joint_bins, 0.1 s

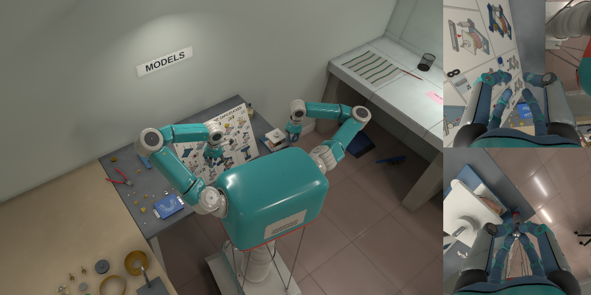R joints 54 84 -38 136 99 -96 -129, 320 -320 90, -1 -1 -100, -97 -24 1, 14, tips 0 -14 123, 13 0 123, 0 13 123, -15 0 123. L joints 120 58 -90 131 -64 72 -43, 301 130 150, 0 0 -100, -71 -71 0, 30, tips 0 22 123, 21 0 123, 0 -21 123, -21 0 123. Torso joints 373. Base. Camera -634 542 1474, 58 -28 -77, -42 -91 2

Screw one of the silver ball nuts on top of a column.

128 128 128 128 128 128 128 0 128 133 123 121 128 120 128 121 121 135 128 120 128 128 128 128 128 128 128 60 128 128 128 128 128 128 128 128 128 128 128 128 128 128 128 128
